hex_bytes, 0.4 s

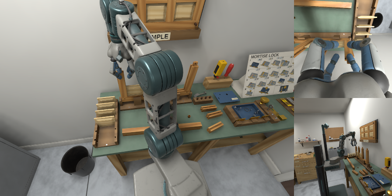R -111 387 504, 1 100 -1, -80 1 60, 42, tips 0 -31 157, 30 0 157, 0 30 157, -31 0 157. Base. Head -9 49. Camera 655, 0 75 66, 100 0 0

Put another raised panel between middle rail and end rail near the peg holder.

B58934AF6800800800BD7800800800800800800800800800800800800800800800800800
